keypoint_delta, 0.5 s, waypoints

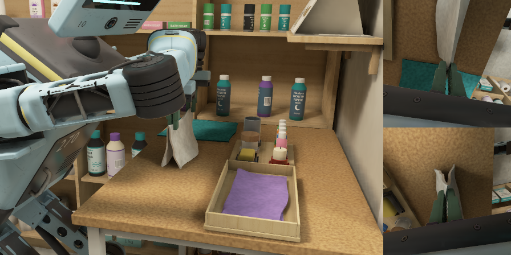R -45 276 993, 1 100 8, -97 -1 23, 4. L 2 276 1193, -2 100 -9, -97 0 23, 6. Base. Camera 397, 0 27 96, 100 -2 0

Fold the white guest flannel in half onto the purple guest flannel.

R500455463495499502504500499 L498455464496500502505500500 B500500500
